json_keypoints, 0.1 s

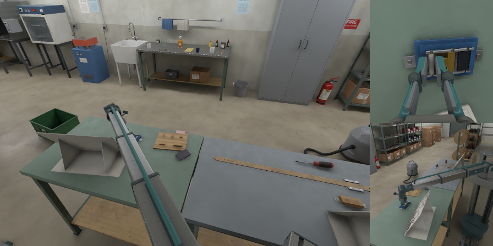R 947 -487 890, -10 -24 -97, -92 -34 17, 14. Base. Camera 6 99 1716, 47 -66 -58, -81 -58 0
{"arm": {"points": [958.0, -458.7, 1005.7, 962.4, -481.3, 886.7, 930.8, -492.8, 892.6]}, "base": [0.0, 0.0, 0.000]}

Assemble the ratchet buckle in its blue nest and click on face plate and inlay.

{"arm": {"points": [941.0, -458.8, 1022.5, 969.4, -477.3, 901.6, 900.1, -501.5, 911.7]}, "base": [0.1, 0.0, 0.000]}
